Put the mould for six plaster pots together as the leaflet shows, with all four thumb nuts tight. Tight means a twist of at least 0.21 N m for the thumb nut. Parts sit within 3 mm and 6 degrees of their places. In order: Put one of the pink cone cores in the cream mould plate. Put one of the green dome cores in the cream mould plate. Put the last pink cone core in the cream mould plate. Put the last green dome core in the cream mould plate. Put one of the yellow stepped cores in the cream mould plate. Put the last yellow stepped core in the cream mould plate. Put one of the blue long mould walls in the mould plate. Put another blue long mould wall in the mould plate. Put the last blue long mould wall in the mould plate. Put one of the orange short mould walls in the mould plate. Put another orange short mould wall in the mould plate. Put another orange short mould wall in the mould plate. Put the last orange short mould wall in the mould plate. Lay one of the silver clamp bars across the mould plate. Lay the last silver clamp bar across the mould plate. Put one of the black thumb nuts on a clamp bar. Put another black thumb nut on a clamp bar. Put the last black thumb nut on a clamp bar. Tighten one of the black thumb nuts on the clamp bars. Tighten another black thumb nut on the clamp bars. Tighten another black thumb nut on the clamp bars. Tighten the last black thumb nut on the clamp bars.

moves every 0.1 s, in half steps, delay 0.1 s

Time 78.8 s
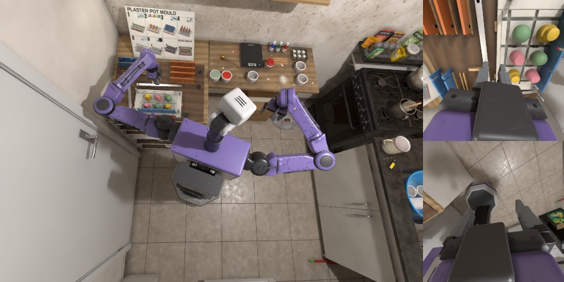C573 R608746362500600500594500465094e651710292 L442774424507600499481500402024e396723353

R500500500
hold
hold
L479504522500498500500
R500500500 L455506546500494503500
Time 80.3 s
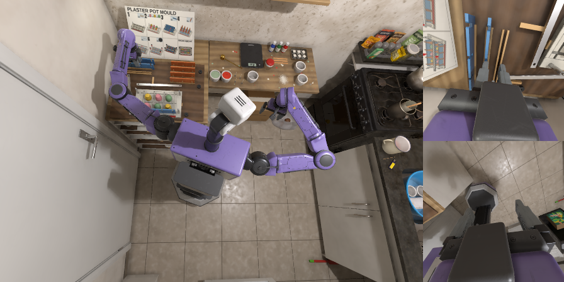C573 R608746362500600500594500465094e651710293 L406780461502600499496499400024e409729378

L485504514
hold
hold
hold
L497512498502498501500e495508494
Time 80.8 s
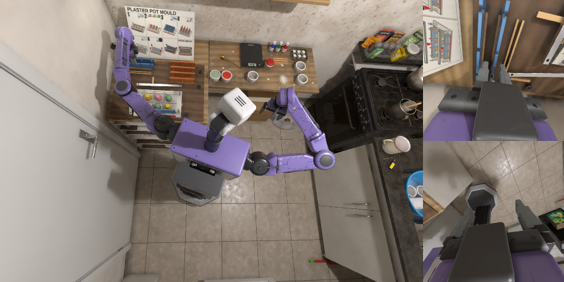C573 R608746362500600500594500465094e651710293 L401781465500600500498500400024e413730382

L494524495e494512495
L493534492e493518492
L495536496500498500500e498514496
L497528498
hold
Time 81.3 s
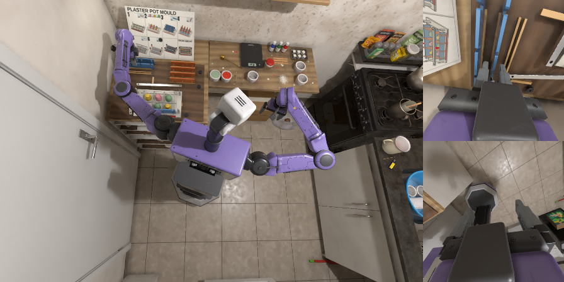C573 R608746362500600500594500465094e651710293 L401785465500600500499500400024e412732381

hold
hold
hold
L500500500500500500476
hold
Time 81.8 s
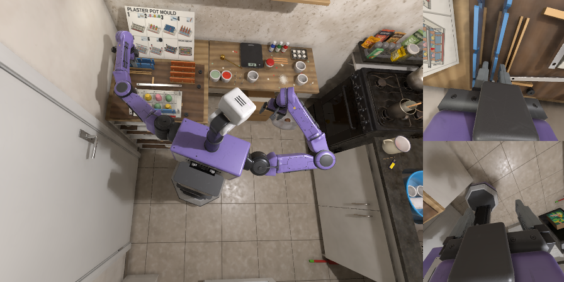C573 R608746362500600500594500465094e651710293 L400787465500600500500500400024e412732381

hold
hold
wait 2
L501476498
L504448495
L513410480
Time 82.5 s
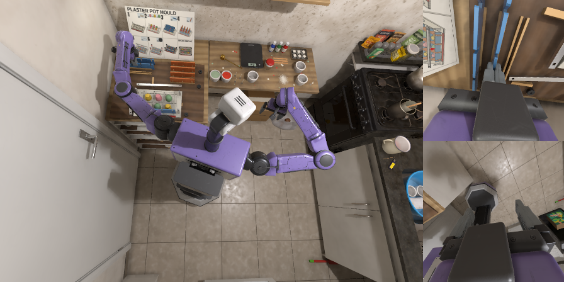C573 R608746362500600500594500465094e651710293 L401787465500600500500500400005e412732381

L526386459
L543390427
L559410399
L573442377
L582466361
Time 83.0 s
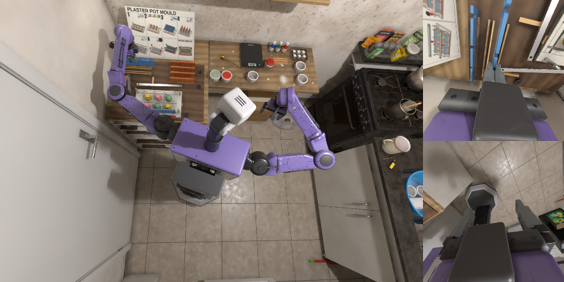C573 R608746362500600500594500465094e651710293 L406769457499600501500501400005e405727373

L587480355
L589488352
L591488353e468478393
L591490353
L591490353
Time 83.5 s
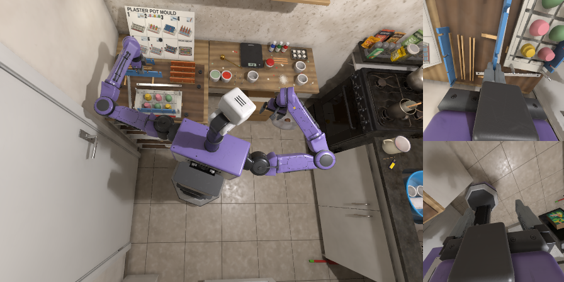C573 R608746362500600500594500465094e651710293 L421764432499600502500502400005e395724352

L590496355
L586514359
L579540369
L559576402
L536600439
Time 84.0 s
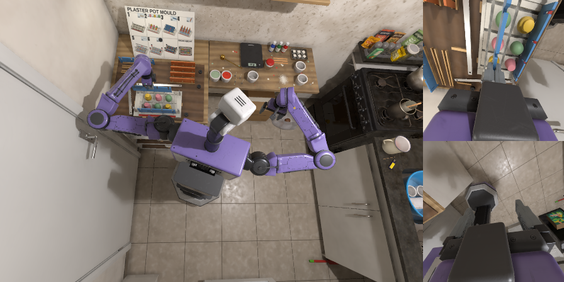C573 R608746362500600500594500465094e651710293 L437765406499600501500501400005e393721335

L519598472
L508578489
L504548495
hold
hold
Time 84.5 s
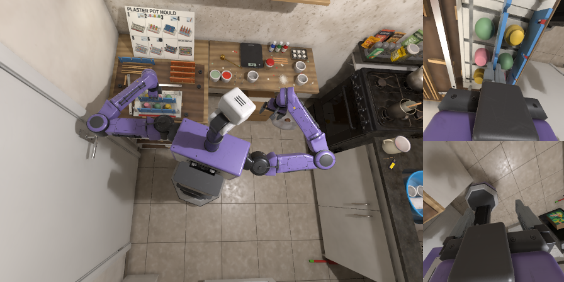C573 R608746362500600500594500465094e651710293 L442781398500600500500500400005e393722330

hold
hold
hold
L499502502
L497504500
L497516500
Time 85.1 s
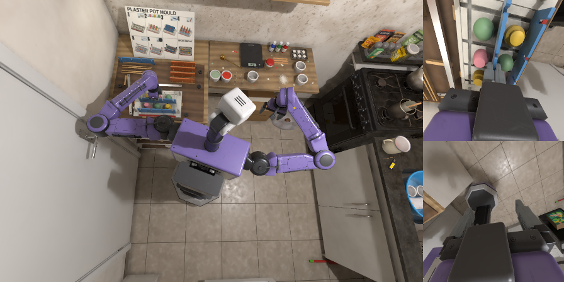C573 R608746362500600500594500465094e651710293 L442782398500600500500500400005e393722330

L497526500
L500526500
hold
hold
hold
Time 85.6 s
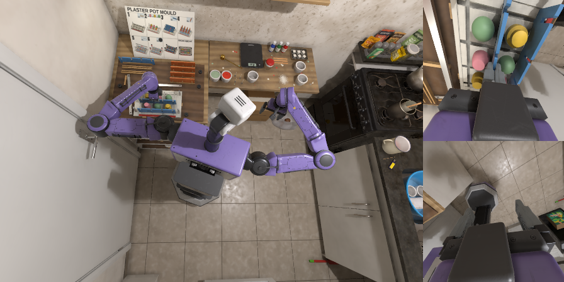C573 R608746362500600500594500465094e651710293 L441785398500600500500500400005e393722330

hold
L500504500500500500515
L500504500500500500510
hold
hold
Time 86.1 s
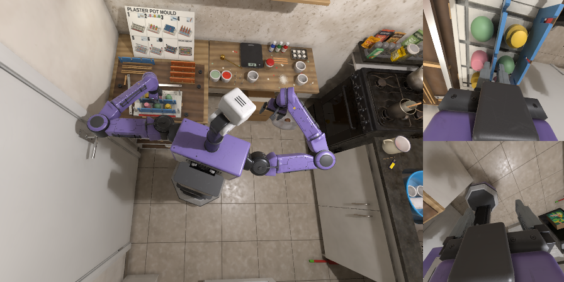C573 R608746362500600500594500465094e651710293 L441785398500600500500500400015e393722330

L500494500
L498472503
L492446514499500502500
L478426546499500504500
L460422583500500507509
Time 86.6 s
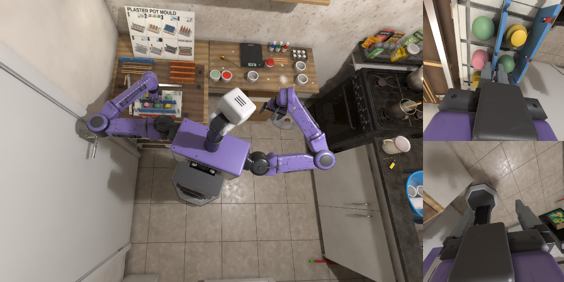C573 R608746362500600500594500465094e651710293 L441783398500600500500500400015e393722330

L445444619500500510500
L433470642500500513500
L426496655501500516500
L424510661501500516500
L423516662502500517500
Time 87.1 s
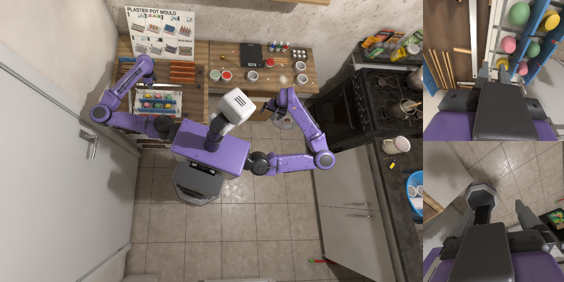C573 R608746362500600500594500465094e651710293 L431773418494600500500500400024e394723345

L423518662502500517500
L423518662502500517500
L423518662502502517500
L421520661502502517500
L423520658502502517500
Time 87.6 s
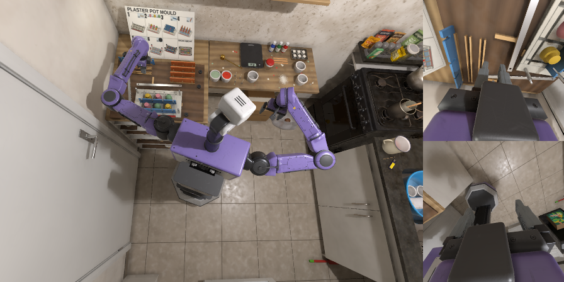C573 R608746362500600500594500465094e651710293 L417776448485599499500499400024e402727368

L434522638502500517500
L447522610e604516598
L464518571
L479512537502500507500
hold
